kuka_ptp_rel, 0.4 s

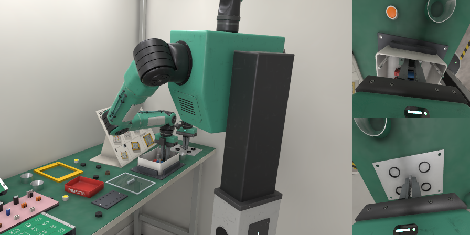R joints 68 31 -102 58 -95 60 -91, 683 -297 19, 0 0 -100, 85 52 0, 5. L joints 50 2 -79 69 49 -83 5, 547 -83 36, 0 0 -100, -87 -49 0, 15. Torso joints 798. Base. Camera -769 688 635, 82 -51 -24, -52 -85 6

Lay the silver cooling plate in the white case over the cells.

R: GRIP(0.2)
L: GRIP(29.8)
